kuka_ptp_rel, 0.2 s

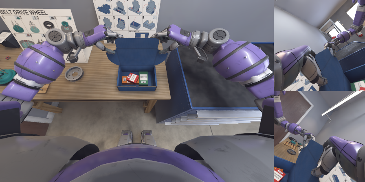R joints 43 53 -39 101 134 -42 -76, 455 -94 231, 23 68 -69, 21 66 72, 45, tips 15 5 124, 15 88 125, 6 43 74, -10 40 66. L joints 37 47 -28 100 124 -48 -69, 455 92 230, 23 -69 -69, -20 66 -72, 45, tips 15 -5 124, 15 -88 125, 6 -43 74, -10 -40 66. Torso joints 525. Base. Head 0 66. Camera 80 0 538, 41 0 -91, 0 -100 0

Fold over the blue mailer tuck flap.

R: PTP_REL {A1 0.02, A2 -2.02, A3 1.35, A4 -2.99, A5 1.95, A6 -7.64, A7 -7.59}
R: GRIP(45.4)
L: PTP_REL {A1 0.30, A2 -2.07, A3 1.33, A4 -2.59, A5 2.18, A6 -6.97, A7 -7.62}
L: GRIP(44.8)
